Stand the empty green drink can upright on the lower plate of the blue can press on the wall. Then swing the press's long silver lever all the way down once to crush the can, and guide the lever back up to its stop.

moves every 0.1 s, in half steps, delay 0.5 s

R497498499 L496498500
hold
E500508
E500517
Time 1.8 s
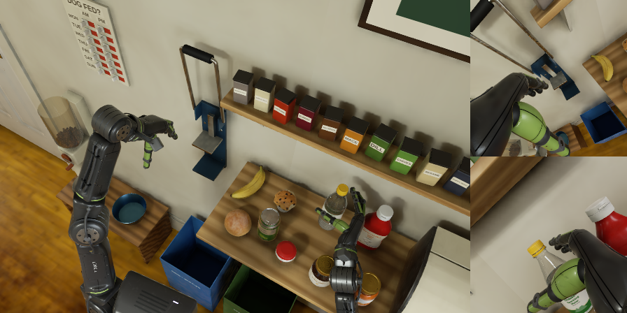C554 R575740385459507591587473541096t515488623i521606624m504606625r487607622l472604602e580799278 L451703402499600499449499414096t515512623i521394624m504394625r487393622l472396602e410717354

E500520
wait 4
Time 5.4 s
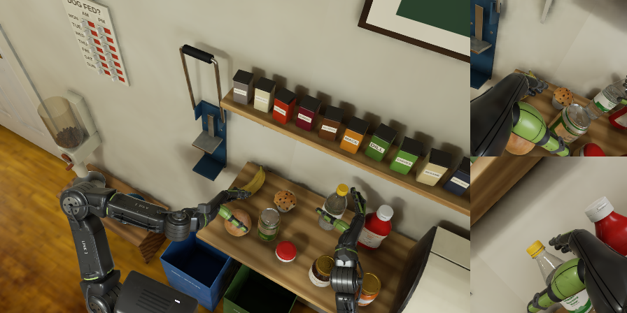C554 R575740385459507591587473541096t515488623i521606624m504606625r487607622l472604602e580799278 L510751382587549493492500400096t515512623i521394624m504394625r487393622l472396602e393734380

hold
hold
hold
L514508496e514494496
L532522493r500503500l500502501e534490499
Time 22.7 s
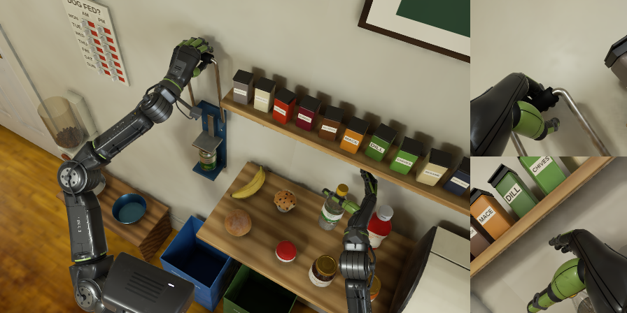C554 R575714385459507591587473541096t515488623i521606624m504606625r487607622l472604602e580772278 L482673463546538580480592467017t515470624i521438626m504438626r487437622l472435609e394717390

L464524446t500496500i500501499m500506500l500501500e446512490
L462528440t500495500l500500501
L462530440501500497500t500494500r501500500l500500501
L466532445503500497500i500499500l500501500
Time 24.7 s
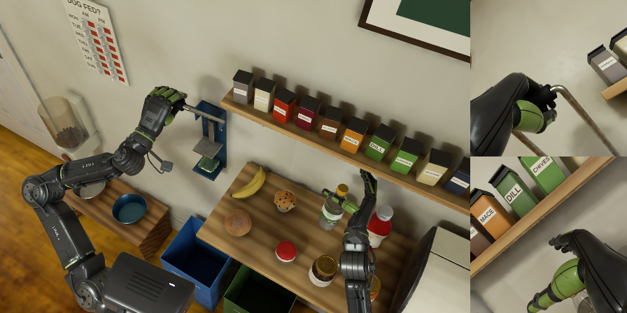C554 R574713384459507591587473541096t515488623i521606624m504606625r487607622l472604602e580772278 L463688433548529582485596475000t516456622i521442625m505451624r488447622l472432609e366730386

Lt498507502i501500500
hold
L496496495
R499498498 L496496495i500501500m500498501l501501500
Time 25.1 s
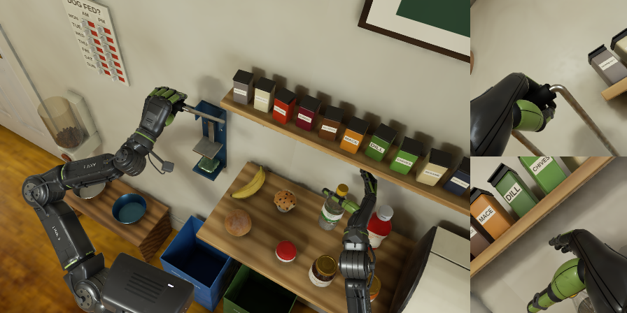C554 R575714386459507591587473541096t515488623i521606624m504606625r487607622l472604602e580772278 L464688435549529583485596475000t516451621i521442625m504453624r488450620l472434609e366730386

L496498495i499501500
hold
Lm500499501
Lm500499500
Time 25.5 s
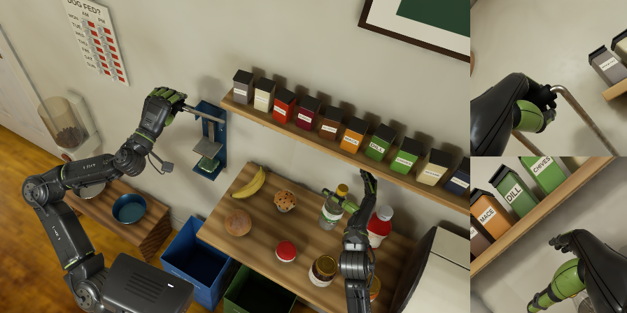C554 R575714385459507591587473541096t515488623i521606624m504606625r487607622l472604602e580772278 L464688434549528583485596476000t516454622i522442625m504453624r488448621l472434609e366730386

L495502493504500498500
L487516479508500494500
L478534464514500492500
L472550455521500489500
L469560452526502485500
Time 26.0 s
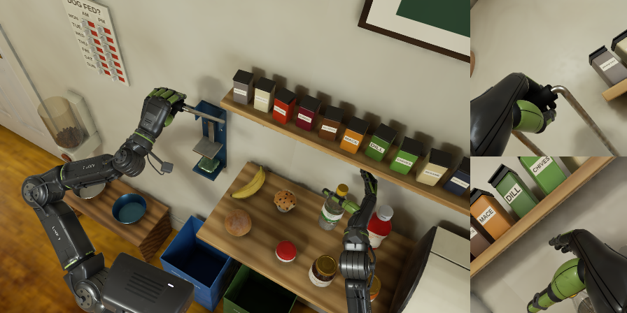C554 R575714385459507591587473541096t515488623i521606624m504606625r487607622l472604602e580772278 L464688434549528583485596476000t516455622i521442625m504452625r488448621l473435609e366730386

L470570454527502482500e464560496
L473576457532502482500e470560495
L477582460533502482500e478560499
L479590465532502482500e487556501
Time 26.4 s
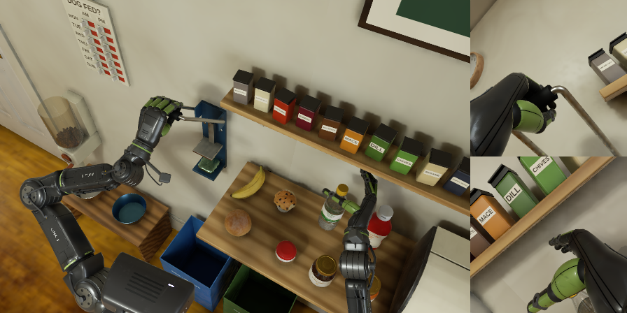C554 R575714385459507591587473541096t515488623i521606624m504606625r487607622l472604602e580772278 L460694427550516585491599486000t516455622i521442625m504452624r488448621l473435609e361737387

L483598470530502483500e499552507
L488606477528502484500e511542515
L492610486524502485500
L498610494518502490500
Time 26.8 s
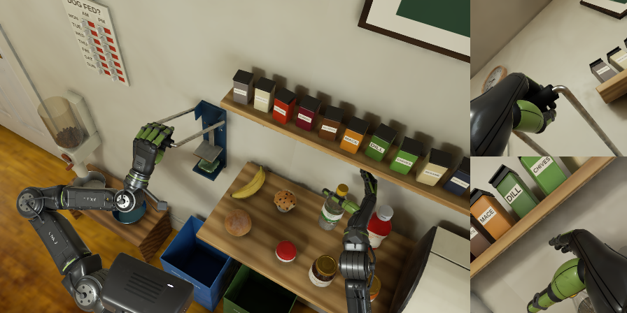C554 R575714385459507591587473541096t515488623i521606624m504606625r487607622l472604602e580772278 L454710417551489585505599510000t516455622i521442625m504452624r488448621l473435609e354751386

L503610503509500496500
L507608512
L513606521502500499500
L518604527e541548526
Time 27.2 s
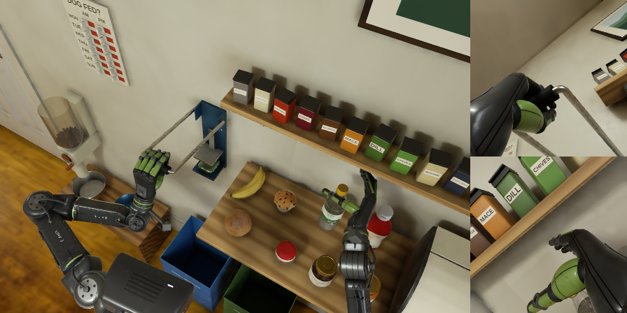C554 R575714385459507591587473541096t515488623i521606624m504606625r487607622l472604602e580772278 L450731412550465580518594530000t516455622i521442625m504452624r488448621l473435609e355761388

L520598533e536558518
L520588537e535560511
L519572535
L517554530e529536507
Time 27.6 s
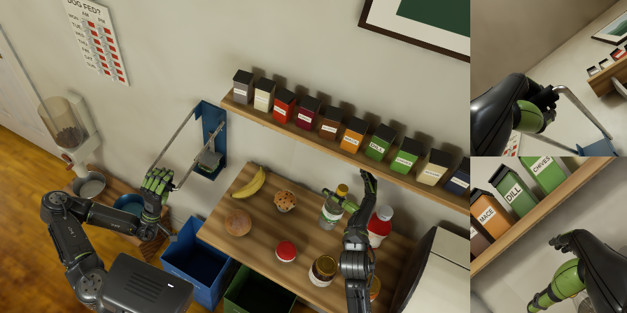C554 R575714385459507591587473541096t515488623i521606624m504606625r487607622l472604602e580772278 L452755414549460578521592534000t516455622i521442625m504452624r488448621l473435609e363769394

L514538522e518532501
L509526516
L506514508i500502499
Ll500501500
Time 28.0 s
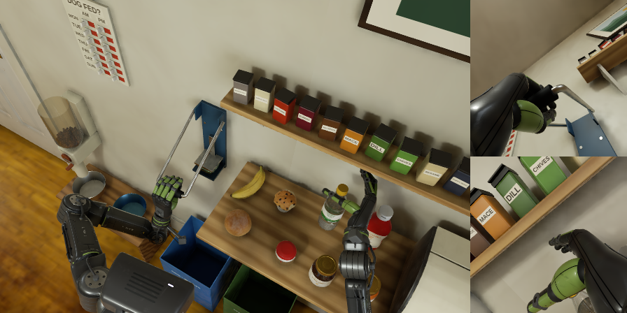C554 R575714385459507591587473541096t515488623i521606624m504606625r487607622l472604602e580772278 L456774422549460577521592534000t516455622i521442625m504452624r488448621l473435609e371781397

R500502506 L503510507
L503510507l500501500
L502504504
L495488493r500500501l500501500
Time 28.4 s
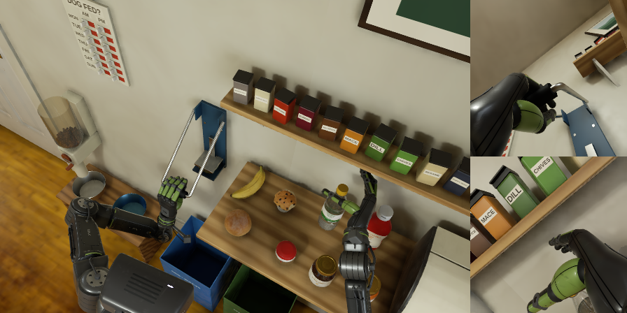C554 R575713384459507591587473541096t515488623i521606624m504606625r487607622l472604602e580772278 L458779424549460577521592534000t516455622i521439626m504452624r487447621l472433609e373785397

L488468481r500500501
L482444468r500501500l500501500
L477426460502500499500
R496494491 L472410455t500491497i500504499m500502499r500502499l500502500
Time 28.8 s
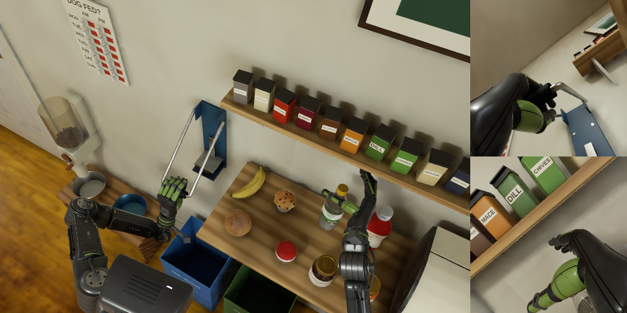C554 R575714385459507591587473541096t515488623i521606624m504606625r487607622l472604602e580772278 L458779424549461578520592534000t516455622i521440625m504451624r487447621l472432609e373785397

L474402459t502479492i499510497m501505498r500503499e459458480
R498498496 L480396467t503471486i499513494m501507496r501503498l501503499e464454482
L485394476500500500500t502475488i499511496r501503499
L490392482498500501500t501485493i500506497m500504498r500501500
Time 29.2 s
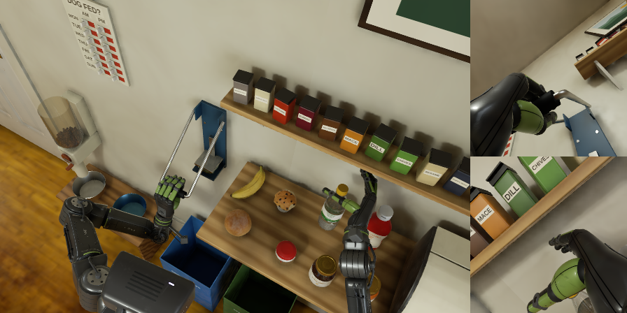C554 R575714386459507591587473542096t515488623i521606624m504606625r487607622l472604602e580772278 L455769420549461578520592533000t515460624i521443625m504451625r488448622l472433610e366781395

L493388490494500502500t500494497i500501499m499502499r499498501
L499386498486500508500t499503501i501497501m499499501l500499501
L502386506479498511500t499504501r500498501
L507390512475498513500
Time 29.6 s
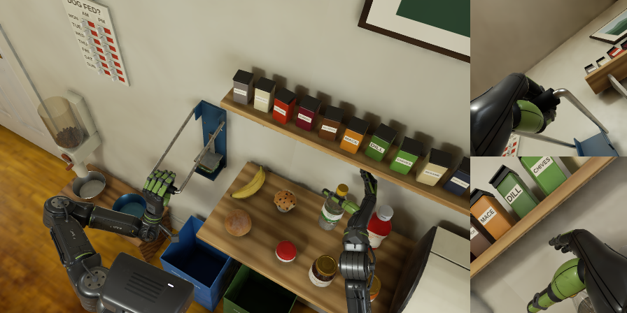C554 R575714385459507591587473541096t515488623i521606624m504606625r487607622l472604602e580772278 L451748413549461578520592533000t515454622i520446624m505452624r488451620l473436609e358772391

L513396521470500517500t499499500l500501500e507448501
R499498498 L517402530468500518500t501485494i499506497m500503498r500501499e513440505
L519406535468498518500t503474488i499512495m501506496r500503499l500502499
L523412540467498518500t503473487i499513495m501507496r500503499l500502499
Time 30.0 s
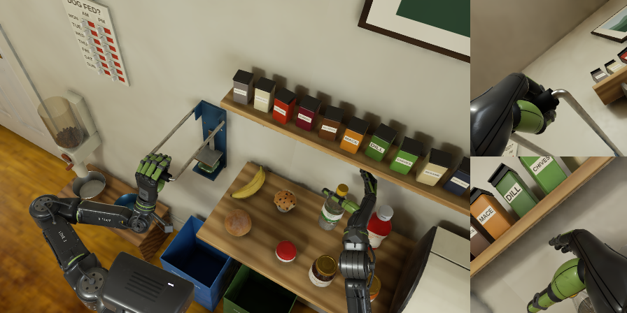C554 R575714386459507591587473541096t515488623i521606624m504606625r487607622l472604602e580772278 L451724414550472582514596525000t515458623i521443625m504451625r487450621l472435609e354765388

L528414547467500518500t502482492i500508497m501505497r500501500
L533416553469500520500t501492497i500504499m500503499
L538418560471498519500t499500500i500499500m500501500r500499501l500499501
L542424569474498515500t499505502i500496501m500499501r500498501e567428509
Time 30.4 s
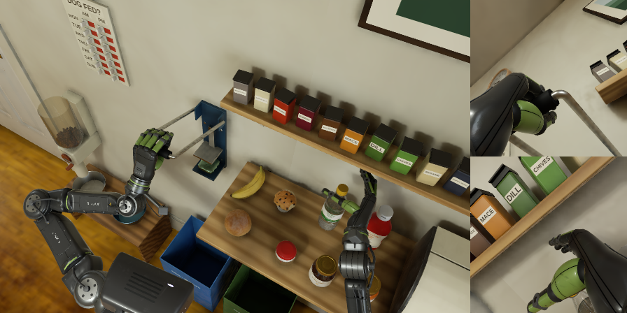C554 R575714385459507591587473541096t515488623i521606624m504606625r487607622l472604602e580772278 L455705421551497586501600503000t515455621i521446624m504452624r488450621l472436609e357753389

L546432574479500511500t499504501i500497501e570434505
L546440578484500509500l501501500
L547450580491498504500t499500500i500501500m500500499
L545460576496498502500t500487495i499507497m500504498r500502499l501502499
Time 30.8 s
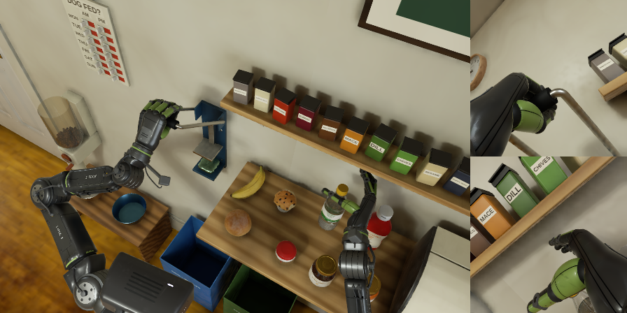C554 R575714386459507591587473541096t515488623i521606624m504606625r487607622l472604602e580772278 L463689433549524584487597480000t515454621i522445624m504452625r488452621l472438609e369739393

L540470570t502476489i499513495m501507496r500503499
L533478558t502475488i499512495r500503499e557482502
L526484546t501486494i499506498m501505498r500501500
L518486532t500496499i499501500m500503499l500499500
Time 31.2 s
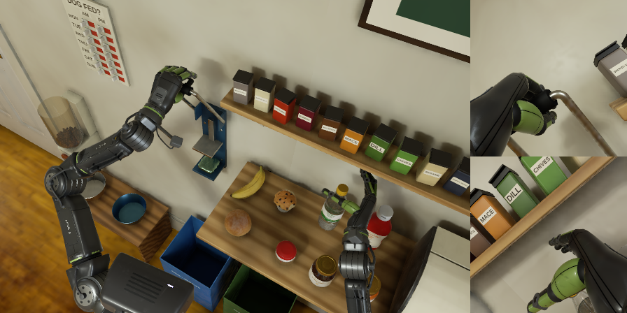C554 R575714385459507591587473541096t515488623i521606624m504606625r487607622l472604602e580772278 L473677450547537580480593468000t514459623i522442625m504451625r488450621l472437609e385727394

L511492521t499505501i500497501m499500500r500499501l500498501
L504494509t498505501i501497501
hold
L497498499i500499500l500501500
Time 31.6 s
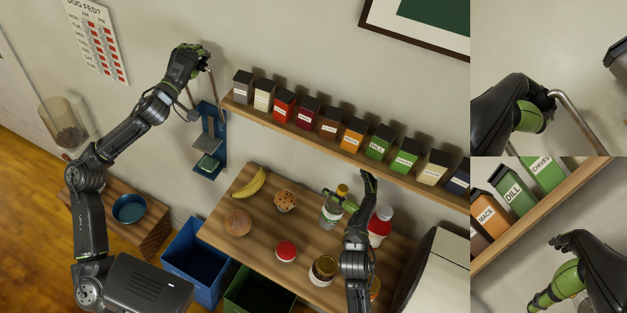C554 R575714386459507591587473541096t515488623i521606624m504606625r487607622l472604602e580772278 L482672463546538580480592468000t515453621i521446624m505451625r488453620l473439609e397723395

Lt499500500i500501500
L497496499t500488495i499507497m501504498r500501499
L497490499t501478490i499513495m501507497r500502499l501502499
L497484499t502477489i499512495m501507496r500503499
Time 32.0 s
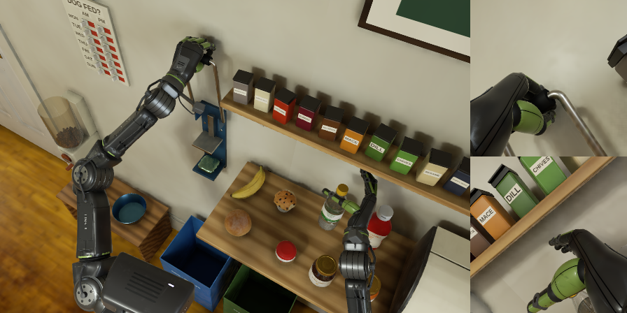C554 R575714385459507591587473541096t515488623i521606624m504606625r487607622l472604602e580772278 L483671466547538580480593468000t514458622i522442625m504451625r488452621l472437610e401723395

L497480497t500487495i499506498m500505498r500501500
L494478492t499495499i499500500m500502499r500499501l500499500
Lt498504501i500496501m500499500r500497501
Lt498503501i501496501
Ll500499500
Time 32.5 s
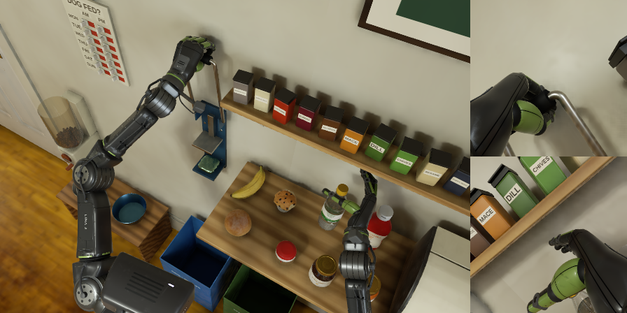C554 R575714386459507591587473541096t515488623i521606624m504606625r487607622l472604602e580772278 L484671467546538580480593468000t514454621i521447624m504452625r488454620l473439609e402723395

Lt500489497i500502499m500502499r500501500
Lt501484496i499504499m500501499r500500499
L493494488t501496499i500496500m500491501r499491501l500493501
L492498486t500515501i500481502m500478502r499479502l500488501
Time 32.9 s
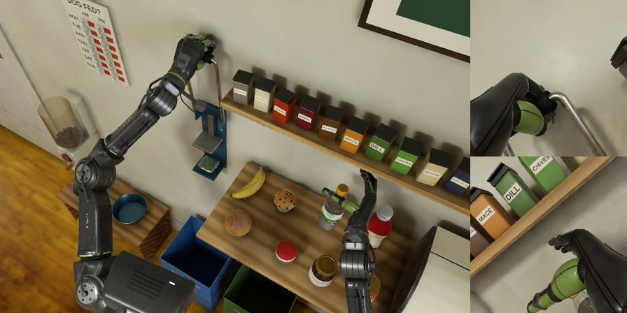C554 R575714386459507591587473541096t515488623i521606624m504606625r487607622l472604602e580772278 L484670468547536581481593470000t514462623i521444624m504452625r488452621l472439609e402722395

L492500486t500526501i500475501m500470501r499471501l499485501
L493506488t500525501i500480501m500478500r501479500l500486500
L496514495t501516500m500487500l501490499
L498516501t501504500i500497500m500495500r501494499
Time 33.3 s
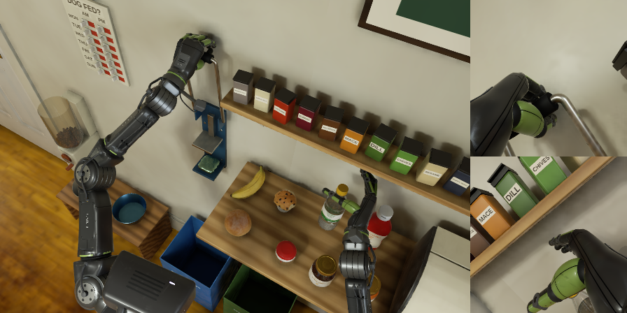C554 R575714386459507591587473541096t515488623i521606624m504606625r487607622l472604602e580772277 L484670468547535581481594470000t514462623i521445624m504451624r488451621l472437609e401723395

L497514499t501499500
L494510492
L490504487
L489500485t500499500
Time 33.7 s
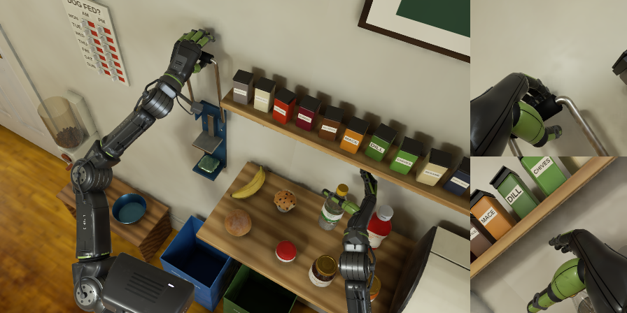C554 R575713385459507591587473541096t515488623i521606624m504606625r487607622l472604602e580772278 L482670464547537581481593469052t514488624i521420626m504422625r488423622l472419610e400723395

L489496483
L489494483
L487490479
L485486474t500508500i500492500m500492500r500492500l500493500e485488491
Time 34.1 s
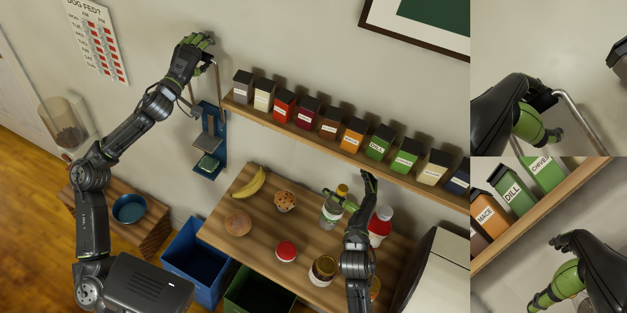C554 R575714386459507591587473542096t515488623i521606624m504606625r487607622l472604602e580772278 L482672464546538580480593468052t515487624i521420625m504420626r488420621l473417609e398724395

L478482464t500520500i500480500m500480500r500481500l500486497
L472472455t500523499i500476499m500478500r500478500l500482494
L470456450t500518498m500482499l500488495
L468440446r500492500l499492496
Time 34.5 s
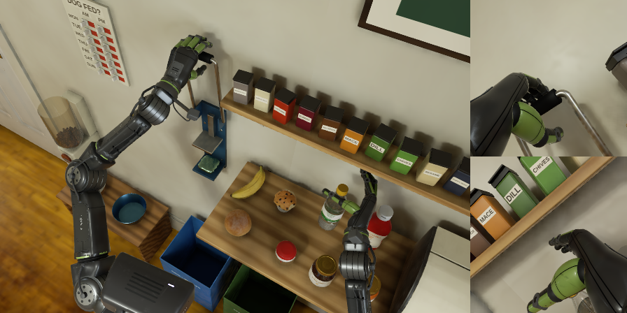C554 R575714385459507591587473541096t515488623i521606624m504606625r487607622l472604602e580772278 L480671460546538580480593468052t515487624i521420625m504420626r488419621l473417609e395724395

L468436446r500495500
L469438448
L473444453e501468471
L477454462
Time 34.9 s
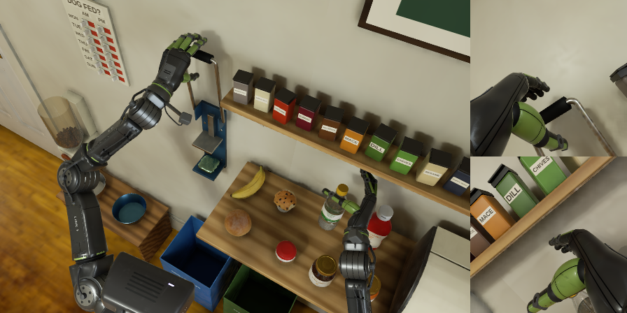C554 R575714385459507591587473541096t515488623i521606624m504606625r487607622l472604602e580772278 L474665451546538580480593468096t515509624i521396625m504397626r488398622l472399604e391720392

L482468473
L489480483
L493490494
hold
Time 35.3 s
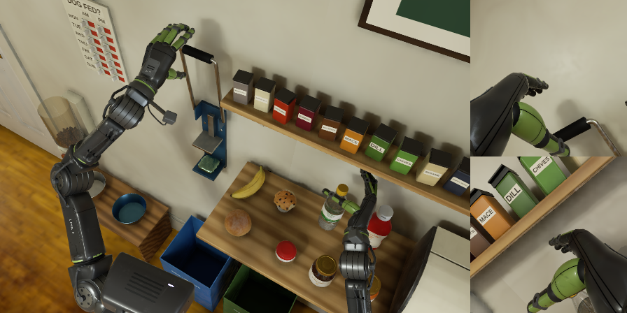C554 R575714385459507591587473541096t515488623i521606624m504606625r487607622l472604602e580772278 L468652440546538580480593468096t515512623i521395624m504394625r488393622l472396603e390714386

L497498497
hold
hold
hold
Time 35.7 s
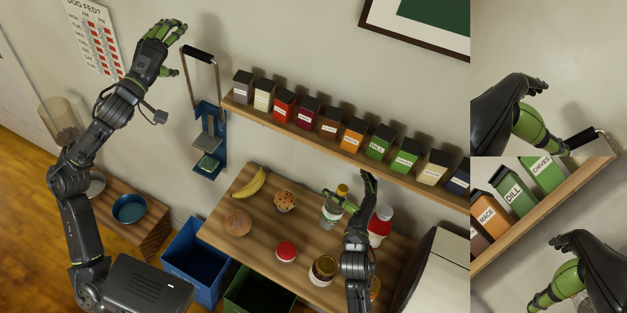C554 R575714385459507591587473541096t515488623i521606624m504606625r487607622l472604602e580772278 L466647436546538580480592468096t515512623i521395624m504394625r488393622l472396603e391711384

hold
hold
hold
hold
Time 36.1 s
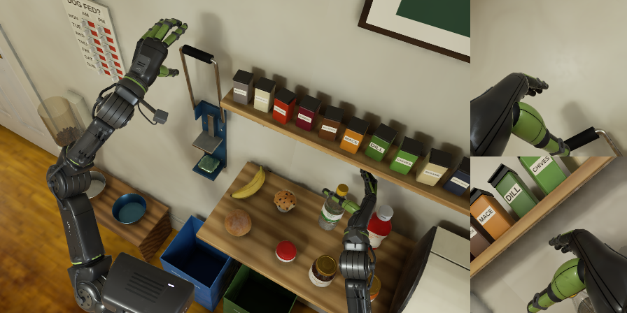C554 R575714385459507591587473541096t515488623i521606624m504606625r487607622l472604602e580772278 L466647436546538580480593468096t515512623i521395624m504394625r488393622l472396603e391711383

hold
hold
hold
hold
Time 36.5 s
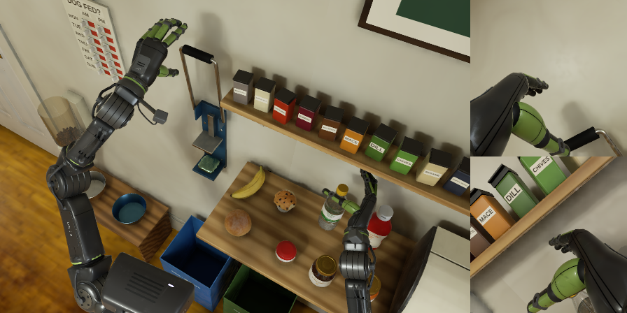C554 R575714385459507591587473541096t515488623i521606624m504606625r487607622l472604602e580772278 L466647436546538580480593468096t515512623i521395624m504394625r488393622l472396603e391711384

hold
hold
hold
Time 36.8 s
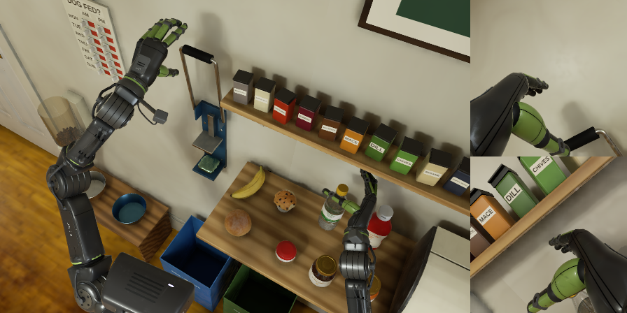C554 R575714385459507591587473541096t515488623i521606624m504606625r487607622l472604602e580772278 L466647436546538580480593468096t515512623i521395624m504394625r488393622l472396603e391711384

hold
hold
hold
hold
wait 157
done
